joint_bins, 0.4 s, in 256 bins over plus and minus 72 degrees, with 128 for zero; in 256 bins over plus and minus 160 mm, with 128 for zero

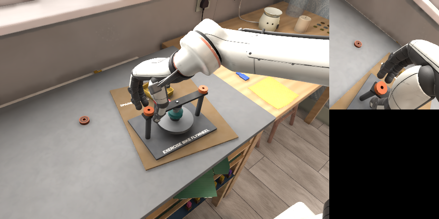R joints -29 -5 108 -30 49 14, 563 242 143, 0 0 -100, 98 19 0, 46, tips 23 31 177, 34 98 178, 9 99 178, -14 58 94, -30 56 85. Torso joints 291. Base. Camera 125 488 641, 59 -40 -70, -50 -86 7

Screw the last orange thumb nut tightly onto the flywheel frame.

128 129 127 128 128 128 80 128 129 127 128 128 128 128 128 128 128 128 128 128 128 128 128 128 128 128
